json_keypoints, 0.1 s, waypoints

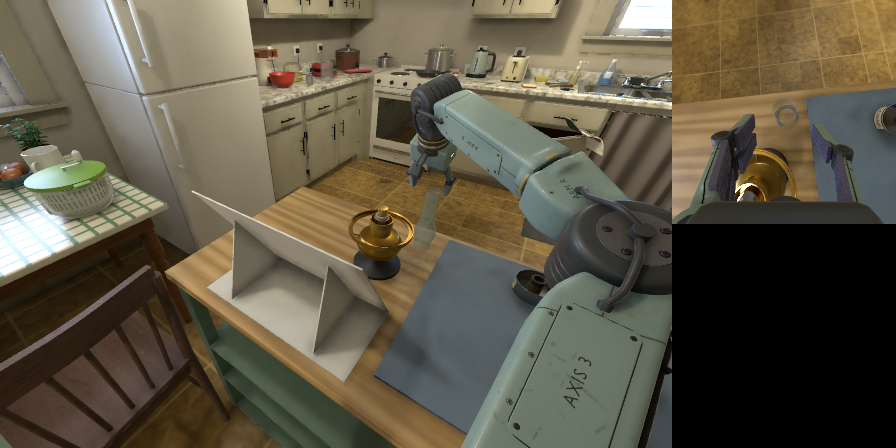R 916 142 1029, 46 -2 -89, -19 -98 -7, 72. Base. Head 29 35. Camera 233 42 1364, 72 39 -58, 48 -88 0
{"arm": {"points": [860.6, 144.8, 1135.2, 924.9, 186.9, 1032.3, 907.5, 97.2, 1025.5]}, "base": [0.0, 0.0, 0.000], "head": [0.499, 0.619]}

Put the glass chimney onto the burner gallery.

{"arm": {"points": [861.5, 142.6, 1133.1, 921.3, 185.4, 1027.8, 916.2, 93.9, 1027.6]}, "base": [-0.3, -0.5, 0.001], "head": [0.501, 0.612]}
